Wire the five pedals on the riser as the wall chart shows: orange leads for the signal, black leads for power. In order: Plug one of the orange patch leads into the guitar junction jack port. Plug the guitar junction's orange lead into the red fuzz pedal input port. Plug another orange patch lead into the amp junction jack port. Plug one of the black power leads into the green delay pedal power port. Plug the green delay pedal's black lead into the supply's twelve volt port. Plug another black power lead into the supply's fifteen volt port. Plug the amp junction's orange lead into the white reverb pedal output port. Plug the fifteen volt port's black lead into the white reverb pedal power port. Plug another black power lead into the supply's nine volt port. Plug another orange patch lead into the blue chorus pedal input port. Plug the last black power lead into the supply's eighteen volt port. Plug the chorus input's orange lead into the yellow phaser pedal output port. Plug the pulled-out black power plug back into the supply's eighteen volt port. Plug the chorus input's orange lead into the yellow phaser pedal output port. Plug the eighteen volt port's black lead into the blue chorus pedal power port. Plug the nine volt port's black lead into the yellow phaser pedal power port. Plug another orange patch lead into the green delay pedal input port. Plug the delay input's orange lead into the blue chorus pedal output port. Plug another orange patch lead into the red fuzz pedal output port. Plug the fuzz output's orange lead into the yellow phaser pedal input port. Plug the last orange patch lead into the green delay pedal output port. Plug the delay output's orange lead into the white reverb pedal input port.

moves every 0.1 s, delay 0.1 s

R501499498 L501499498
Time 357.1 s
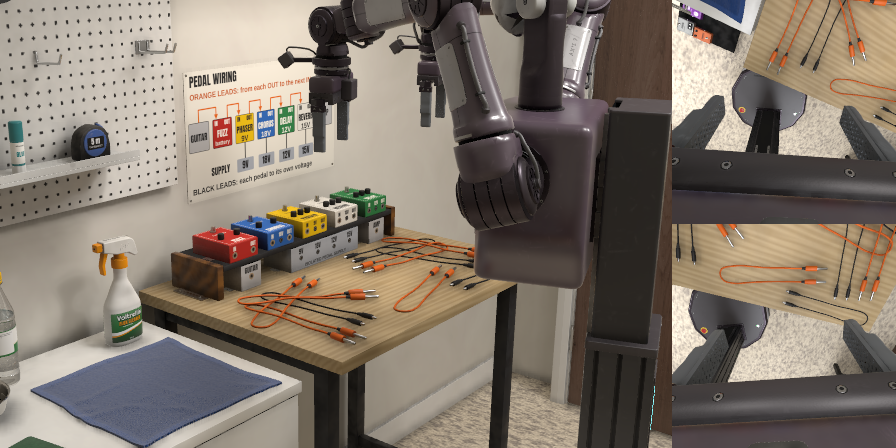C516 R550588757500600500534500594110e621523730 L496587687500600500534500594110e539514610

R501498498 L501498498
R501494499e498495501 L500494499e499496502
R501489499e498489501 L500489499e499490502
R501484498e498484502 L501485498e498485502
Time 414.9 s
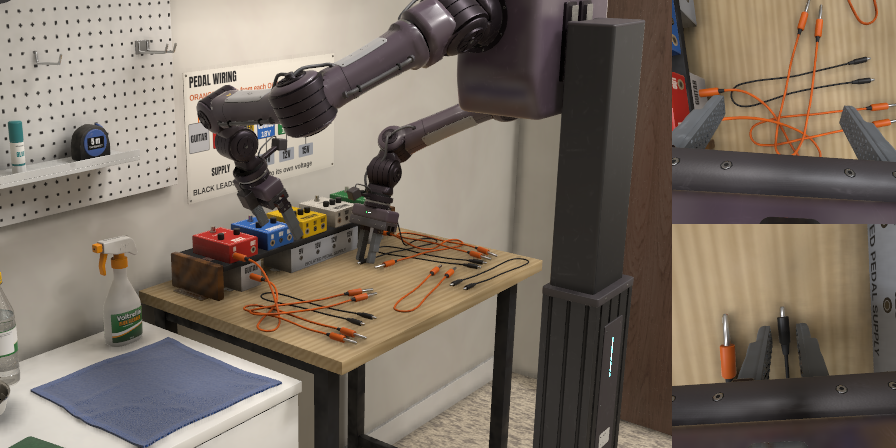C516 R516680794479595477426500568023e598582800 L471638718537588529562500422110e486559639

hold
R501499500
hold
hold
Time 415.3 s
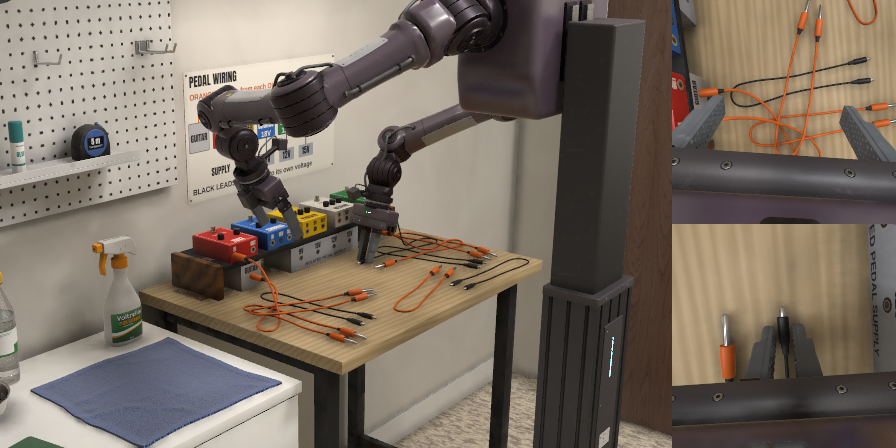C516 R515680794479595477426500568010e597582800 L471638718537588529562500422110e486559639

hold
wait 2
R501495500500503500500
R500490500500507500500
R497485501499516501500
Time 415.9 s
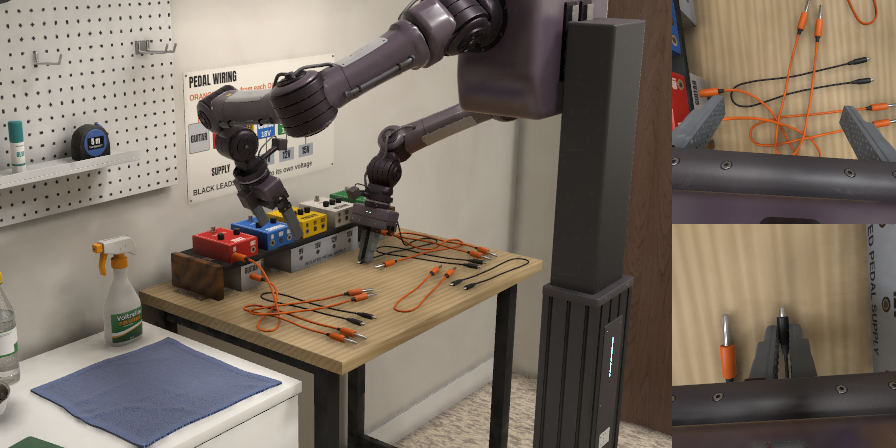C516 R515679794479595478429500570010e599582800 L471638718537588529562500422110e486559639

R494482501499526501500
R492484502500535501500
R491487502500540501500
R491490503500542501500
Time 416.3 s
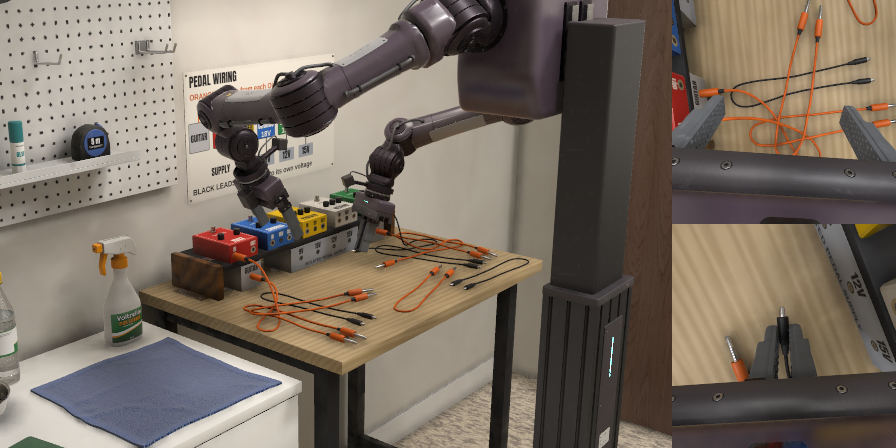C516 R512672795470595489465500594010e607586798 L471638718537588529562500422110e486559639

R490492504500543501500
R490496504500543501500
R491499504500541501500e492509483
R492505505500535501500
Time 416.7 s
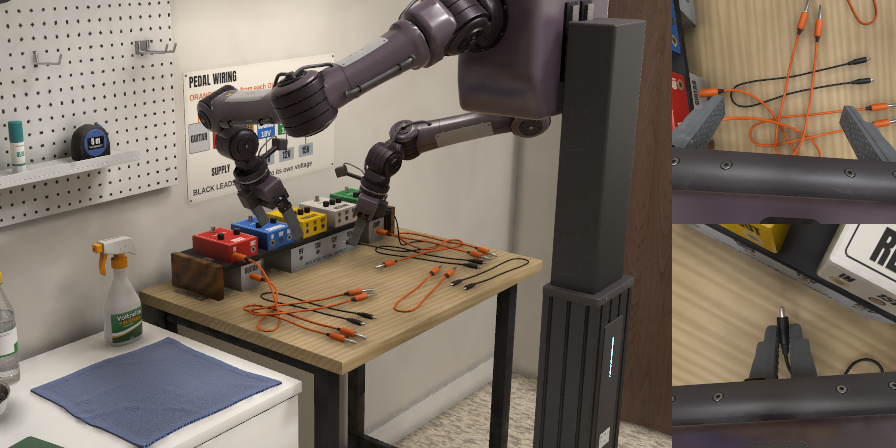C516 R507669796469594509530501595010e608591791 L471638718537588529562500422110e486559639

R492509505501528501500
R495510503501517500500
R497507503500508500500
hold
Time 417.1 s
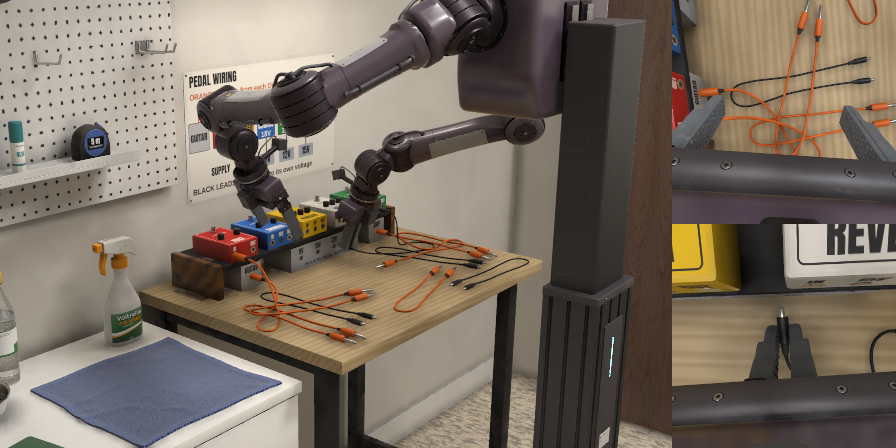C516 R504673798474594521562500578010e603592786 L471638718537588529562500422110e486559639

R501500500
hold
hold
R499500501500500499500
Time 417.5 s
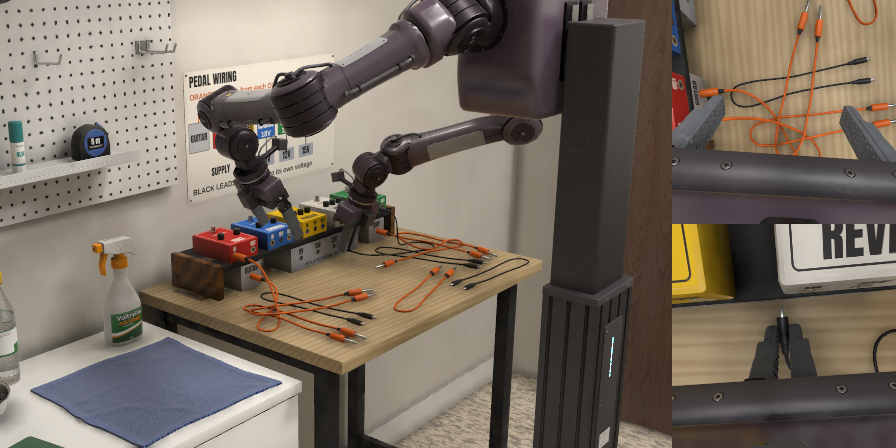C516 R504674799474594521563500577010e603592786 L471638718537588529562500422110e486559639

R497500503499500498500
R496499503
R497499503
R497498504 L502499500
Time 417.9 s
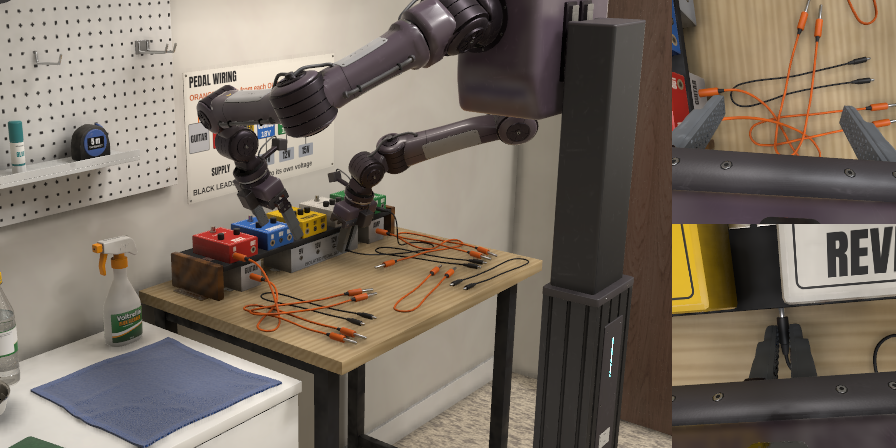C516 R502674800476595520563500577010e599592786 L471638718537588529562500422110e486559639

R495498504
R494498505
R493498506
R492498507
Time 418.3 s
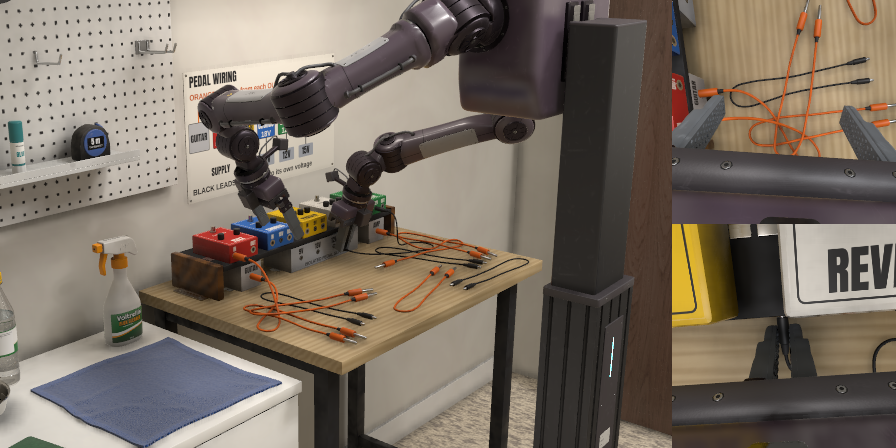C516 R501674800477595520563499578010e597591785 L471637718537588529562500422110e486560639

R491498508
R490498508501500503500
R490498509
hold
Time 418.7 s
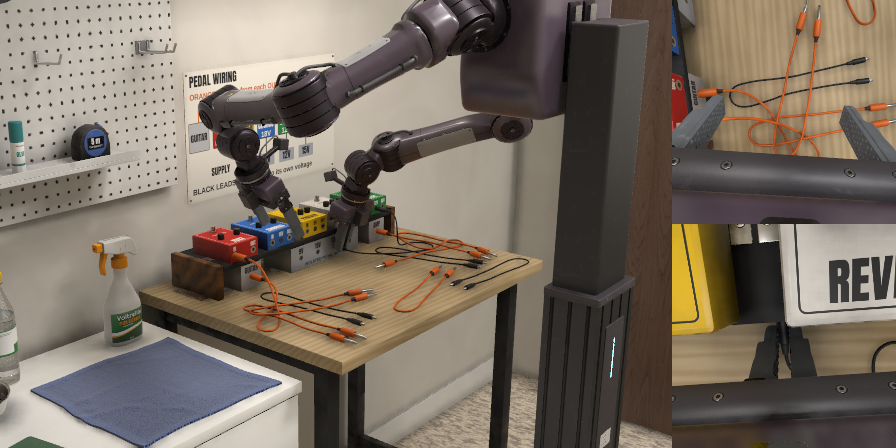C516 R500674801477595519563499578010e596591785 L471638718537588529562500422110e486560640

R493498506
R495499504
R498499502
R500499500500500502500
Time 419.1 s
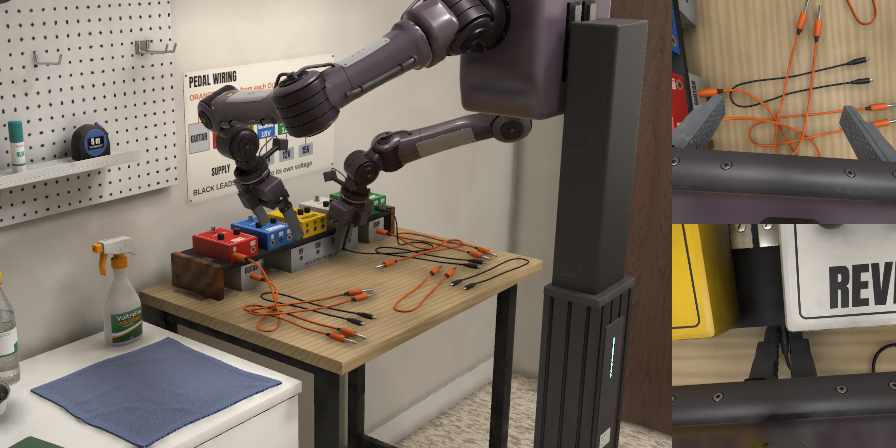C516 R500674801477595520563499578010e596591785 L471638718537588529562500422110e486560640

R502499499
hold
hold
R502499499500500501510
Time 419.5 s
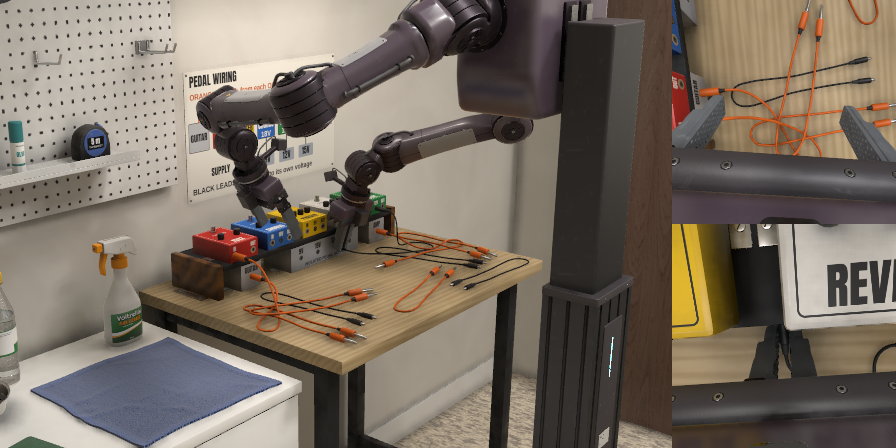C516 R500674801476595519563500578010e598591786 L471638718537588529562500422110e486559639

R502499499500500500508
hold
hold
hold
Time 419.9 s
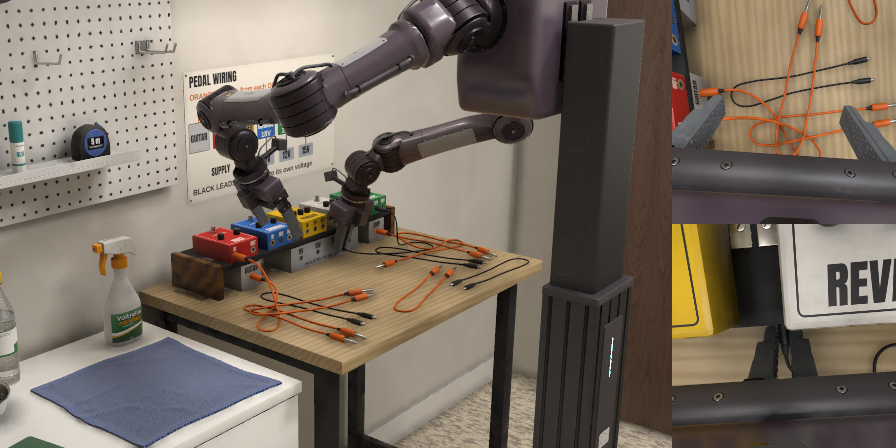C516 R500674801476595519563500578018e598591785 L471638718537588529562500422110e486559639

hold
hold
R502495500500499501500
R503489500500497501500
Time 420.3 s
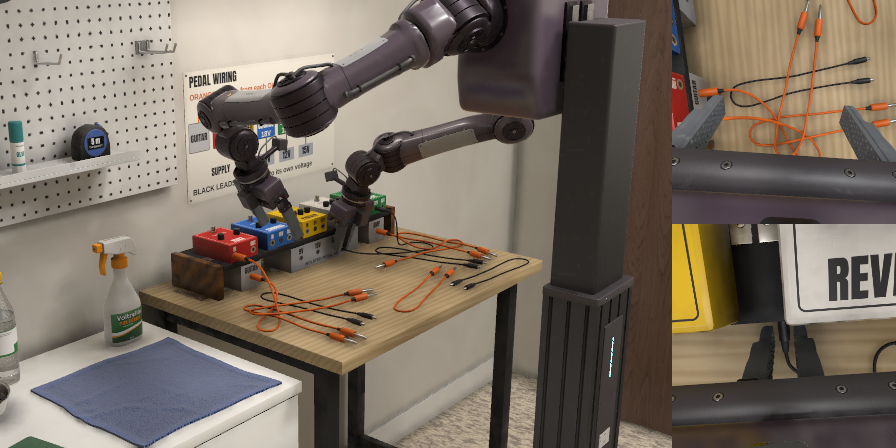C516 R501673801475595519563500578018e599592786 L471638718537588529562500422110e486559639

R509485498500490500500
R516483496500481500505
R524486495500470500500e522495518
R529492493500462500500e523491523
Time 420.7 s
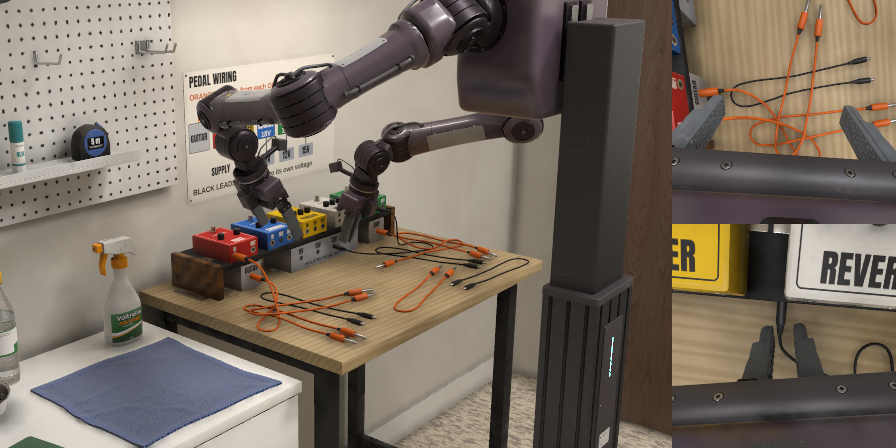C516 R507667799471595512538500593018e607591791 L471638718537588529562500422110e486559639

R532497493500458500500
R534500492500456500500
R534500491500455500500
R535500492500456499500
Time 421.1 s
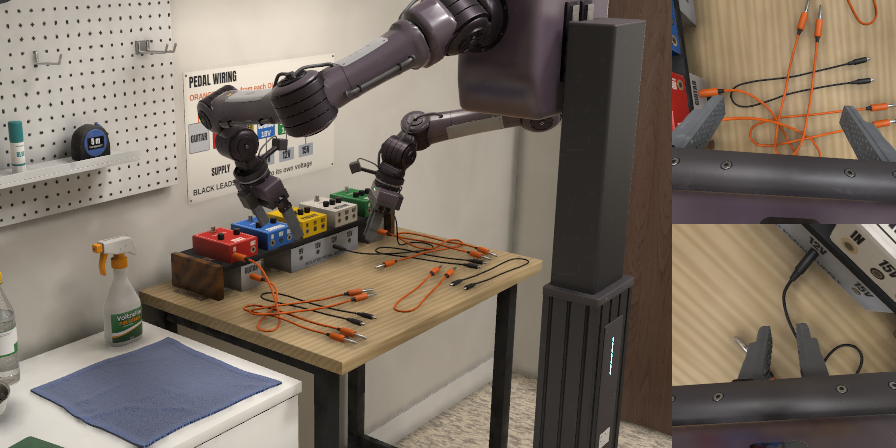C516 R521666795470595492472499596023e618586800 L471638718537588529562500422110e486559639

R536500492500456499500
R536500492499456500500
R536500493499456500500
R537499494500456500500
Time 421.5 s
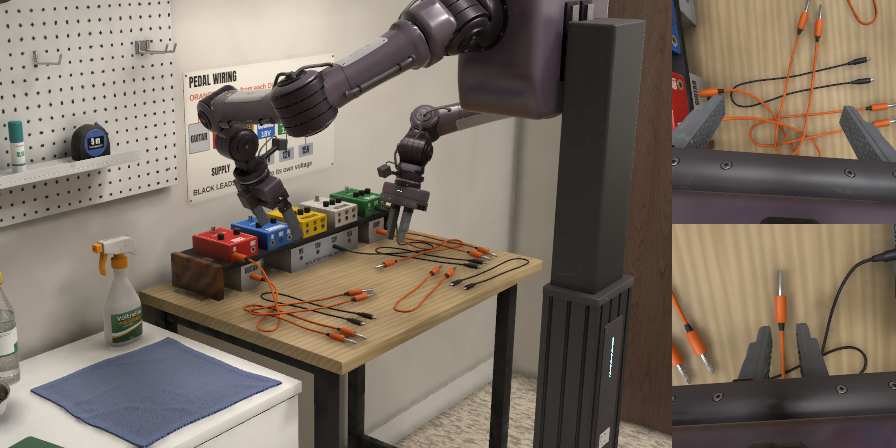C516 R537666792482595475418499557023e621580807 L471638718537588529562500422110e486559639

R537500494500456500500
R537500495500456499500
R536499495500456500500e492486512
R536499495500456500500e491479516
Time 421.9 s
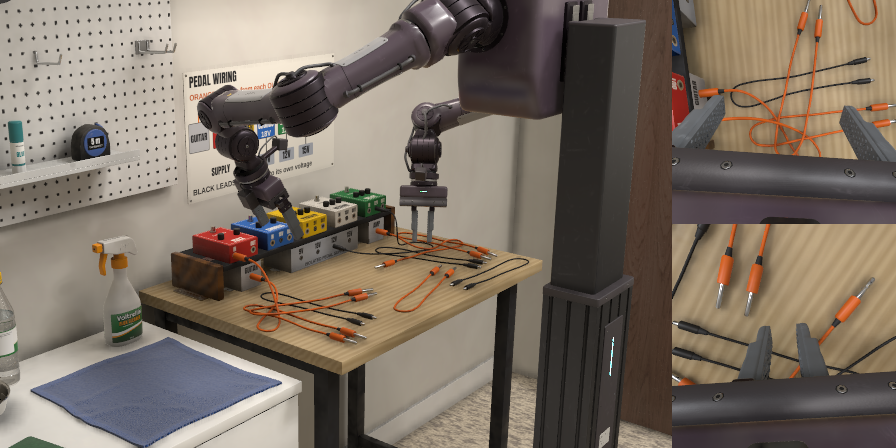C516 R553666790502595469400499492023e620574812 L471638718537588529562500422110e486560639

R537500497500456500500e489477516
R537500498500457500500e489479514
R535500497500459500500e491484510
R532499498500462500500e494490506
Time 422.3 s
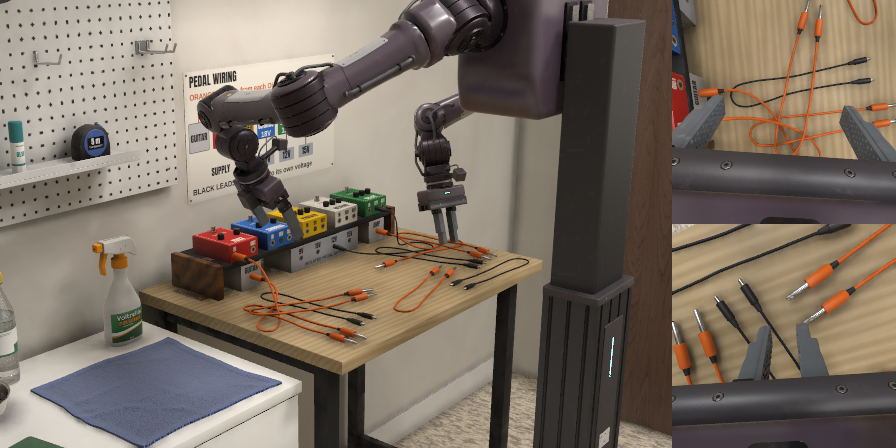C516 R569667788520595477427499432023e617565818 L471638718537588529562500422110e486560639

R524499498500472500500e494492504
R515500499500483500500e493492503
R507500500500491500500
hold
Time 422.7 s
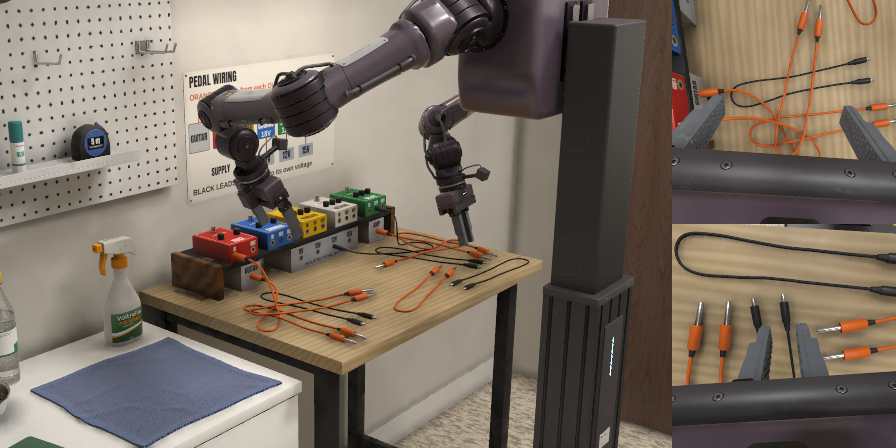C516 R576666788526595485451500413023e616561820 L471638718537588529562500422110e486559639

hold
hold
R503508497
R506517495500499500500
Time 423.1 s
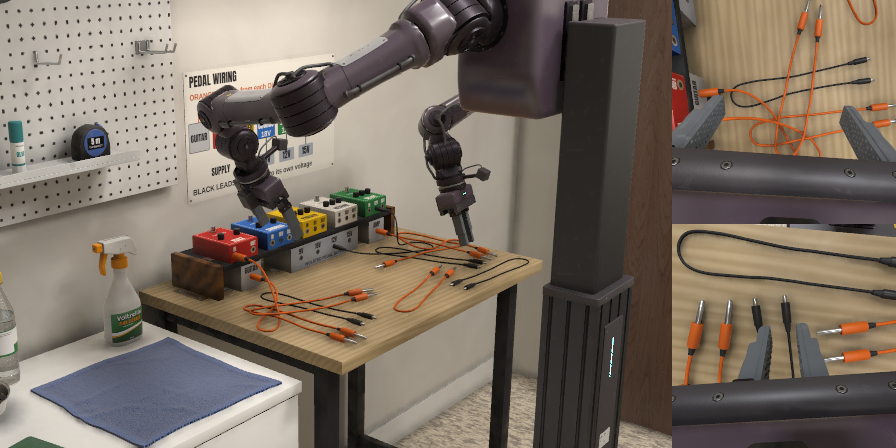C516 R576668788527595485451500413023e616562819 L471638718537588529562500422110e486559639

R507524495
R506526495501499500500
R503521497501499500500
R502513499
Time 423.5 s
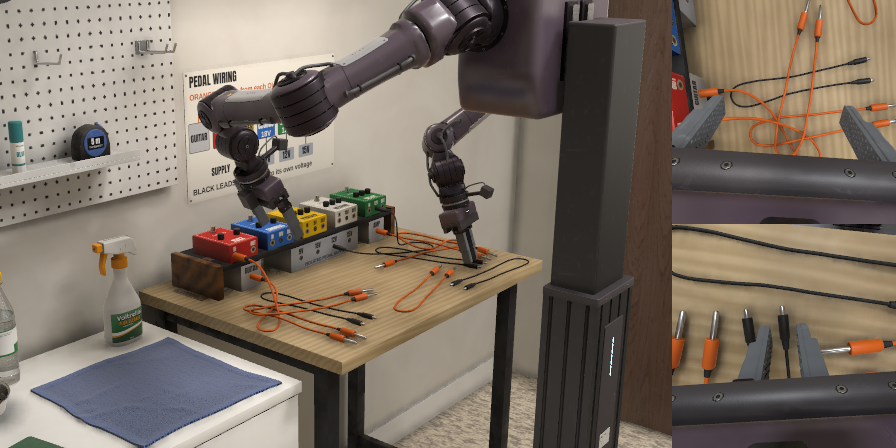C516 R578678786527595486453500412023e614567816 L471638718537588529562500422110e486559639

R501505500
R501501500
hold
R501500499500500500477
hold
R501499500
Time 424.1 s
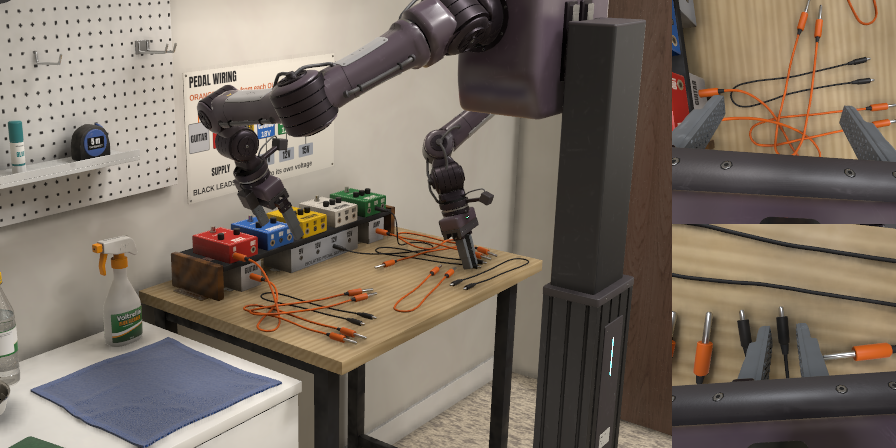C516 R578680786527595486453501412023e613568816 L471638718537588529562500422110e486559639

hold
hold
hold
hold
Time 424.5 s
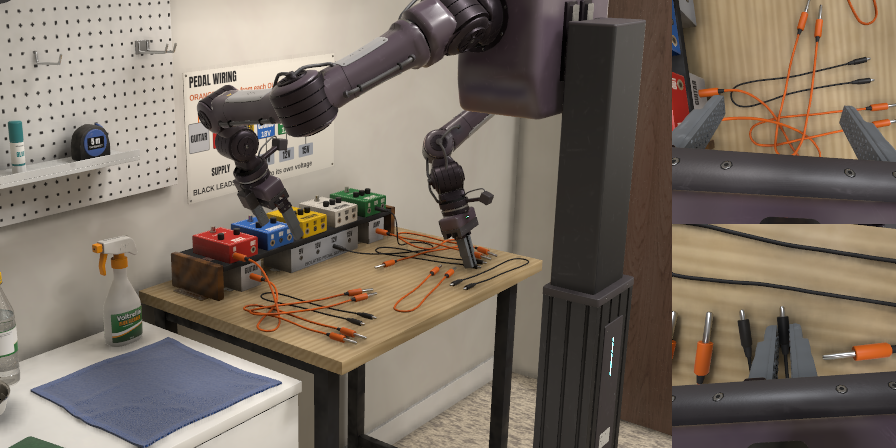C516 R578680786527595486453501412010e613568816 L471638718537588529562500422110e486559639

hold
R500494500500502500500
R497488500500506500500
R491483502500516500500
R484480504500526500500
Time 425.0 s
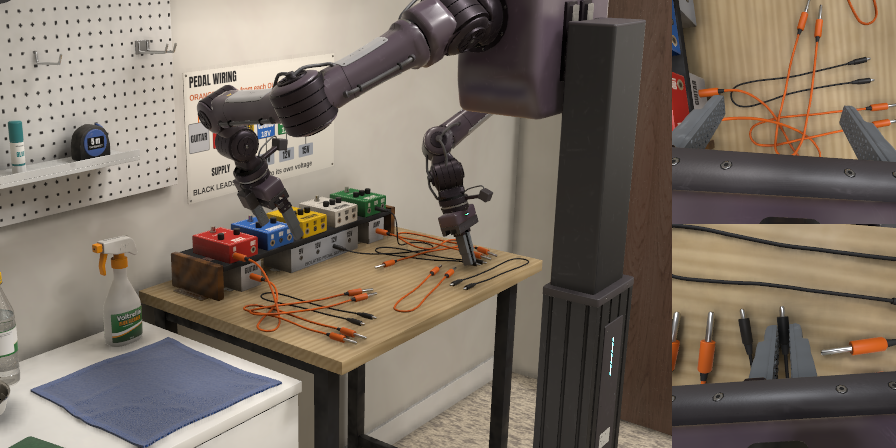C516 R577676786526595484446501416010e615566817 L471638718537588529562500422110e486559639

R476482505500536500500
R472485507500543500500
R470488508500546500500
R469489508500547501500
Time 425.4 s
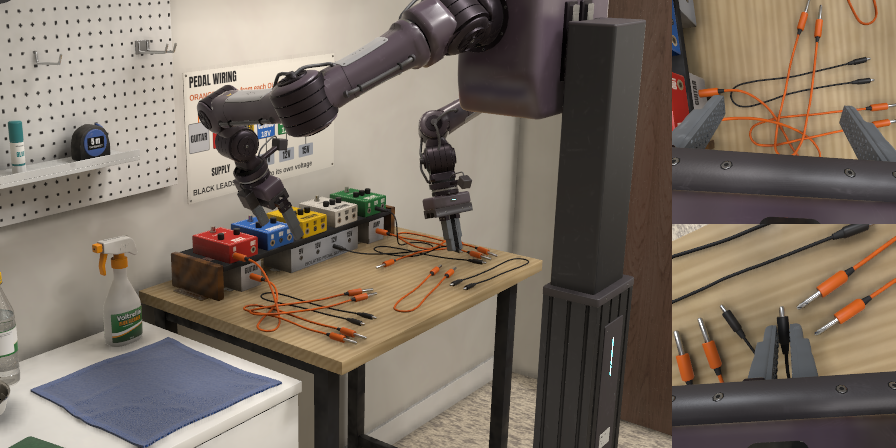C516 R565669789513595472409501460011e619565818 L471638718537588529562500422110e486559639

R468489508500547501500
R468489510500547500500
R469489510500547500500e507502499
R469490511500547501500e507502499
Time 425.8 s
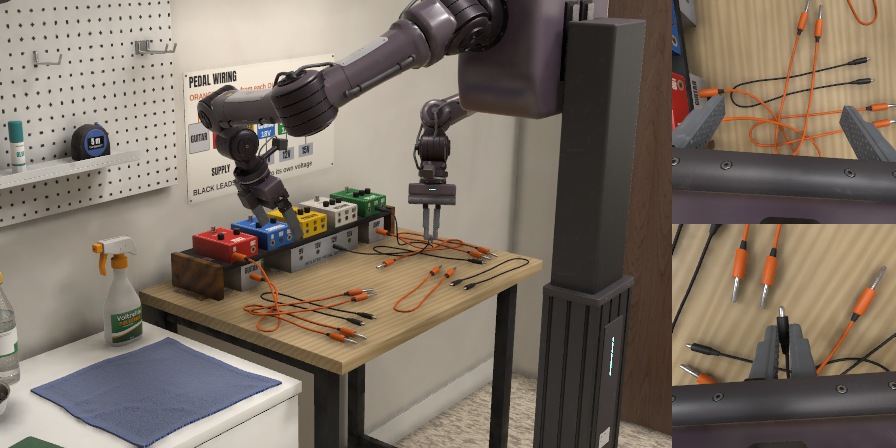C516 R551664793491595470405501531010e624566817 L471638718537588529562500422110e486560639

R469492512500546501500
R470493512500546501500
R470495512500547501500
R471498513500547500500
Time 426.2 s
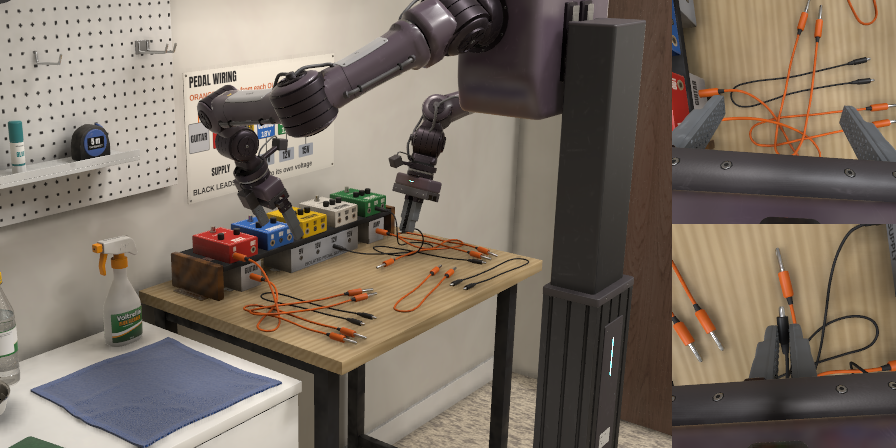C516 R536661799473595484449500586010e626570815 L471638718537588529562500422110e486560639

R472502513500547500500
R472506513500547501500
R473511513501546501500
R474515513501543500500
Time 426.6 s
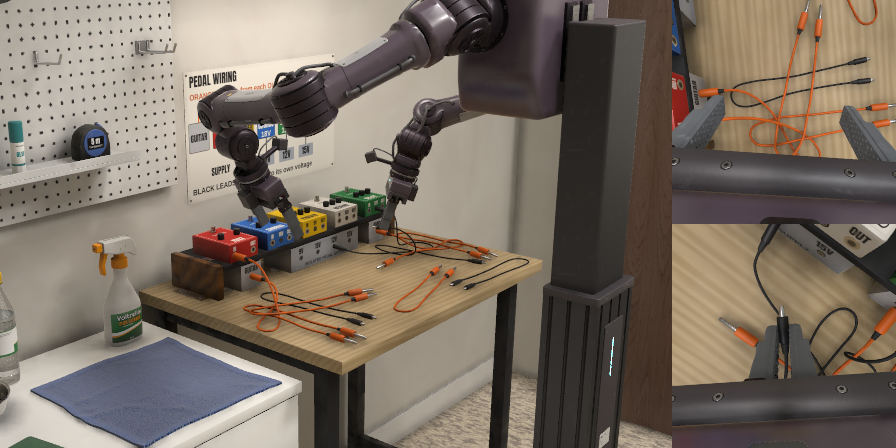C516 R523663805468595506519500598010e618579808 L471638718537588529562500422110e486560639

R479519511500534500500
R484521509500524500500e473510485
R491517507501513501500e480504491
R496511504501505501500
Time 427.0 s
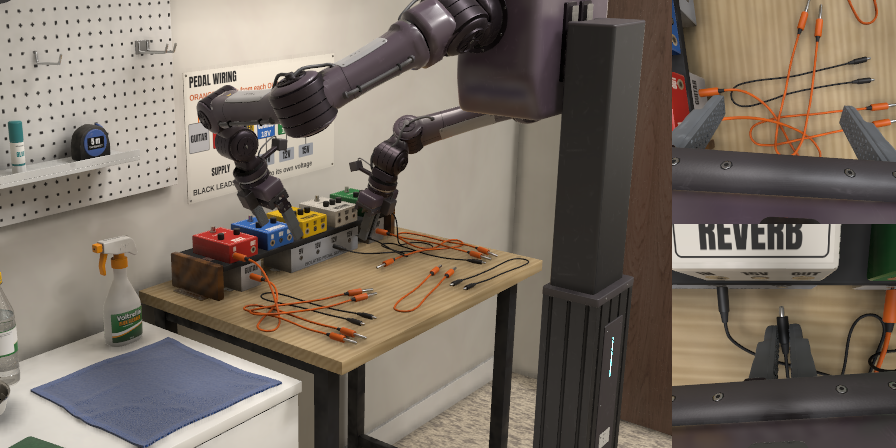C516 R514672810475595520561500579010e607584801 L471638718537588529562500422110e486560639

R499505502
hold
R501499500
hold
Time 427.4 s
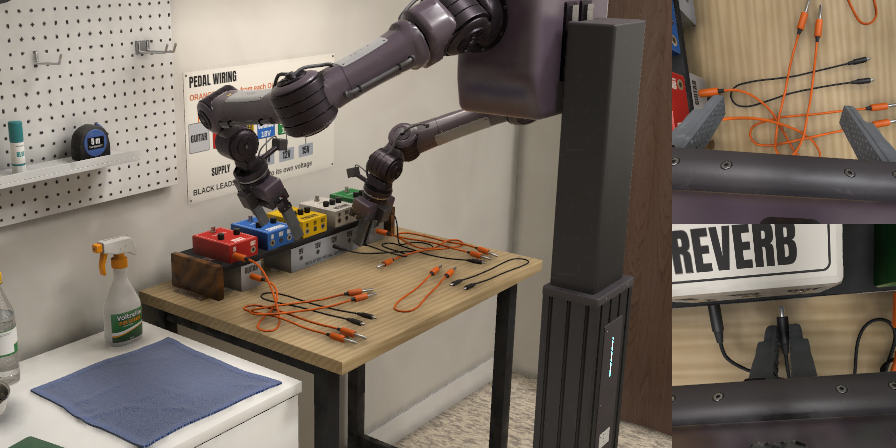C516 R513674810475594521563500578010e606584801 L471638718537588529562500422110e486559639

hold
R500499499499500500500
R498499499498500499500
R498499500
R499499501
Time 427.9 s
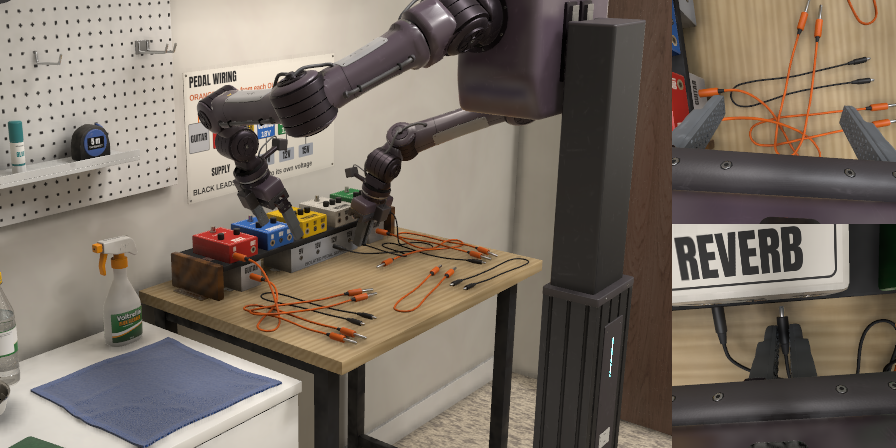C516 R512674810476595519563500578010e605584800 L471638718537588529562500422110e486559639

R499499503
R498499504
R497499504
R495498504501500501500
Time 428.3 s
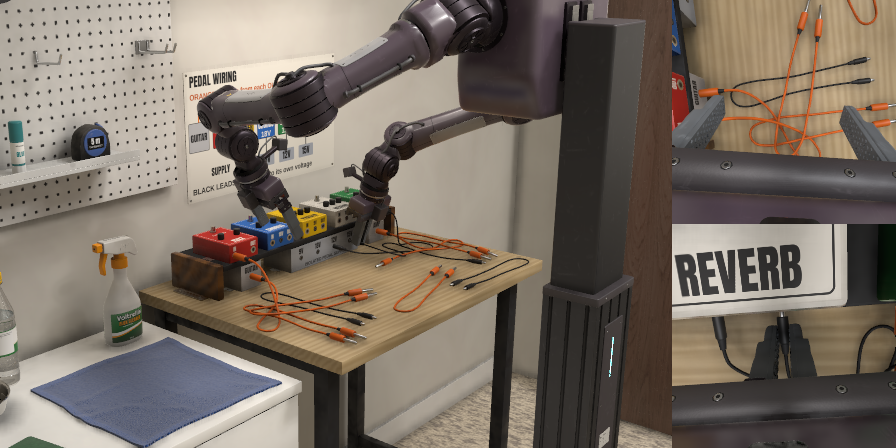C516 R511674812476595519563500578010e603584800 L471638718537588529562500422110e486559639

R494498504
R493498505
R492498506
R492498507
